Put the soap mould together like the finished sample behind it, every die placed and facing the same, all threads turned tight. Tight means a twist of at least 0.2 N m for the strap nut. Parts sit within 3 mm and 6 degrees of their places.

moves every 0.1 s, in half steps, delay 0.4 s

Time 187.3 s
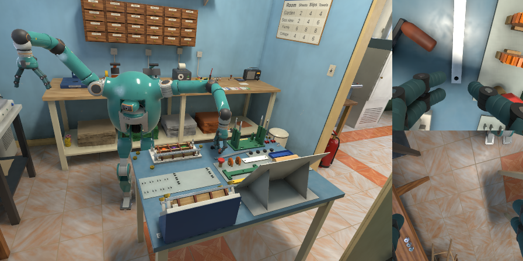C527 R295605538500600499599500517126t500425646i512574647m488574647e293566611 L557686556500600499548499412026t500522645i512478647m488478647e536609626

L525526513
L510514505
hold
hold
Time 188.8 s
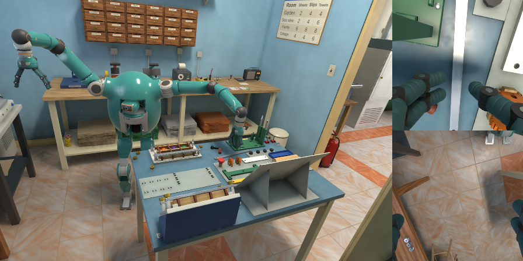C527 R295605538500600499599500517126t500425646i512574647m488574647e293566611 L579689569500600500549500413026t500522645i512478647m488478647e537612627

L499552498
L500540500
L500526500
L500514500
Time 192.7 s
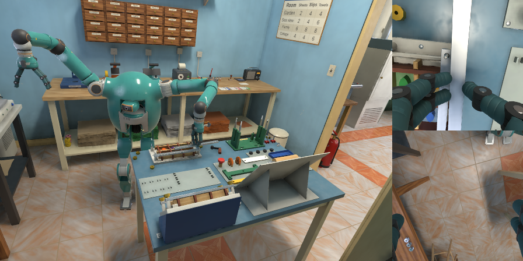C527 R295605538500600499599500517126t500425646i512574647m488574647e294566611 L513680551501600500542499409012t500514644i512485646m488485646e534605621

L431518534e489498472
L466530517
L489522505
hold
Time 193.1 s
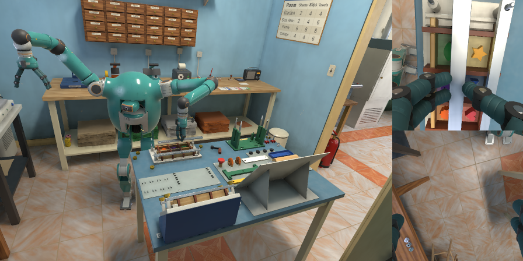C527 R295605538500600499599500517126t500425646i512574647m488574647e294567611 L488680563501600500539500408012t500514644i512485646m488485646e533604620

hold
hold
hold
L500504500504500501500
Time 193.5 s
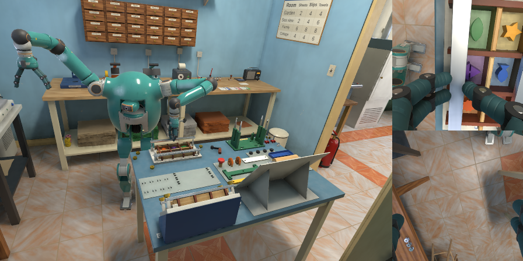C527 R295605538500600499599500517126t500425646i512574647m488574647e294566611 L479685568500600500538500407012t500514644i512485646m488485646e532604615

L500508500508502500500
L500512500
L500512500
L500508500
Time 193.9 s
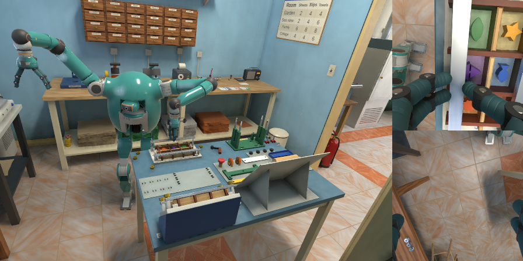C527 R295605538500600499599500517126t500425646i512574647m488574647e294566611 L479685568500600500538500407012t500514644i512485646m488485646e532604615

hold
hold
Lt500474486i500522490m500522490
L500500500
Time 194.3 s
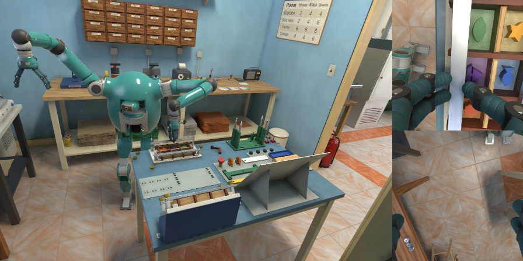C527 R295605538500600499599500517126t500425646i512574647m488574647e294566611 L479687568500600504537503407012t500514644i512485646m488485646e531605613

L501510502499498498500
L501520502
L500522500
L500520500
L500512500
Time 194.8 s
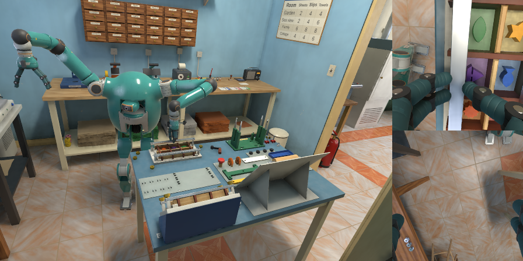C527 R295605538500600499599500517126t500425646i512574647m488574647e294566611 L479688568500600503537503407012t500514644i512485646m488485646e531605613

L500504500
hold
hold
Lt500486494i500512495m500512495
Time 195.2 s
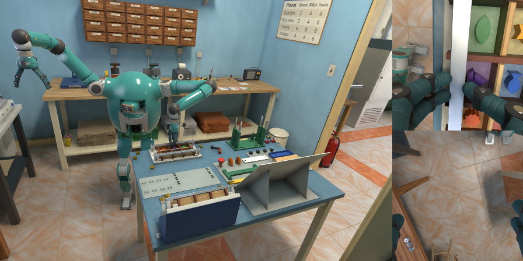C527 R295605538500600499599500517126t500425646i512574647m488574647e294566611 L479692569501600503538503407012t500514644i512485646m488485646e531607612

Lt500499500i500501500m500501500
Lt500502500i500499500m500499500
Lt500503500i500497500m500497500
Lt500503500i500496500m500496500
Lt500505500i500495500m500495500
Lt500505500
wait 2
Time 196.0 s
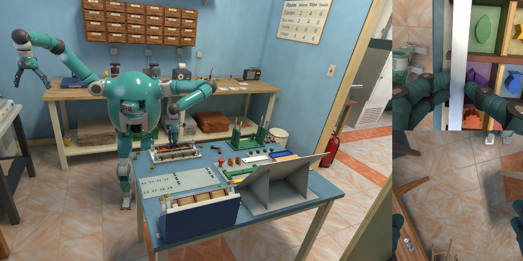C527 R295605538500600499599500517126t500425646i512574647m488574647e294566611 L479692568501600503538503407017t500517645i512483646m488483646e531607611

hold
L500490500
L500472500
L498452494498498501500t500503500i500497500m500497500
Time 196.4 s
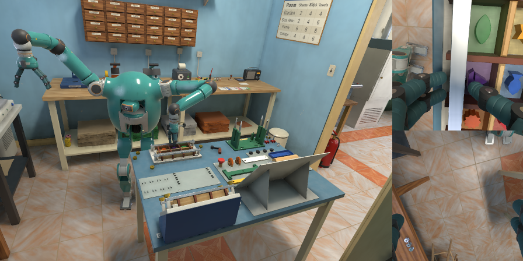C527 R295605538500600499599500517126t500425646i512574647m488574647e294566611 L479693568501600503538503407026t500522645i512479646m488479646e531607611

L493440485498494501500
L481450460500482500500
L464476425500466500500e464490432
L455496403500458500500e449492411
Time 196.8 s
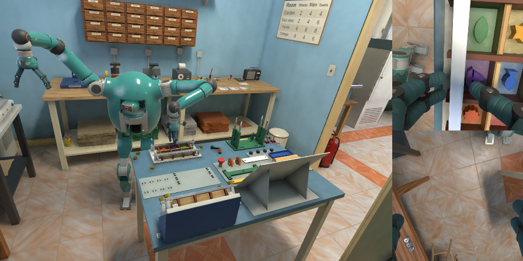C527 R295605538500600499599500517126t500425646i512574647m488574647e294566611 L479687568501600503538502408028t500523645i512478646m488478646e531605613

L453500397497454499500e445502410
L453498397496454499500e441504420
L452502400498454501500
L452500400498454501500
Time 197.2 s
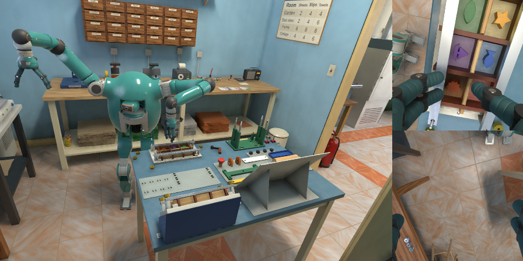C527 R295605538500600499599500517126t500425646i512574647m488574647e294567611 L472680554501600503558502418033t500525645i512476646m488476646e525603601

L454502399496456501500
L460516412496462501500
L471540434498470501500
L483552459498480501500
